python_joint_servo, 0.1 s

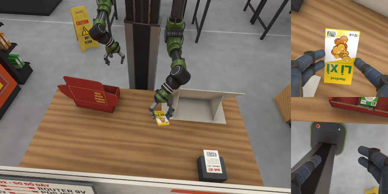R joints -9 -43 132 40 -92 85, 173 -134 194, 0 0 -100, 24 -97 0, 70, tips 0 -44 146, 12 43 146, -12 43 147. L joints 10 -7 105 45 -68 86, 534 222 203, 44 4 -90, 35 -93 13, 53, tips 0 35 145, 12 -34 147, -12 -34 146. Torso joints 822. Base. Camera 994 209 955, -60 -9 -80, -18 98 2
right.servo_j([-0.164, -0.755, 2.296, 0.698, -1.600, 1.491])
right.gripper.move(0.070)
right.move_thumb(0.000, -0.044, 0.146)
right.move_index(0.012, 0.043, 0.146)
right.move_middle(-0.012, 0.043, 0.147)
left.servo_j([0.178, -0.124, 1.825, 0.788, -1.193, 1.509])
left.gripper.move(0.053)
left.move_thumb(0.000, 0.035, 0.145)
left.move_index(0.012, -0.034, 0.147)
left.move_middle(-0.012, -0.034, 0.146)
torso.move(0.822)
base.move(0.000, 0.000, 0.000)

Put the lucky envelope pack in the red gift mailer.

right.gripper.move(0.071)
right.move_thumb(0.000, -0.045, 0.146)
right.move_middle(-0.012, 0.044, 0.147)
left.servo_j([0.178, -0.124, 1.824, 0.789, -1.193, 1.509])
left.gripper.move(0.038)
left.move_thumb(0.000, 0.022, 0.142)
left.move_index(0.012, -0.023, 0.145)
left.move_middle(-0.012, -0.023, 0.144)
base.move(-0.035, -0.050, -0.002)
